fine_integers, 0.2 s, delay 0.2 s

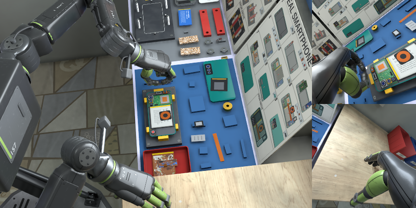R 491 -155 175, 0 0 -100, 100 0 0, 96, tips 15 -12 123, 21 106 124, 4 106 125, -13 107 122, -28 104 102. L 437 290 53, 4 0 -100, -94 -33 -4, 0, tips 18 -35 106, 19 -55 108, 6 -45 63, -10 -43 55, -22 -42 51. Base. Camera 740 -680 1264, -20 58 -79, 97 20 -9
49124,-15490,17462,22211,22184,-51,9600,1494,-1203,12306,2112,10564,12424,394,10633,12532,-1255,10668,12163,-2815,10436,10223,43724,28968,5252,-25433,18021,-437,0,1768,-3504,10638,1874,-5465,10780,613,-4483,6285,-1006,-4324,5549,-2197,-4189,5050,0,0,0

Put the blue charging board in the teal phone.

49114,-15484,17466,22199,22181,-50,9600,1492,-1200,12307,2112,10562,12425,393,10631,12533,-1256,10666,12164,-2816,10434,10224,45902,19546,4803,-25549,17698,-567,0,1850,-4207,10295,1978,-4805,10421,611,-4485,6278,-1036,-4264,5564,-2156,-4189,5043,2,13,0
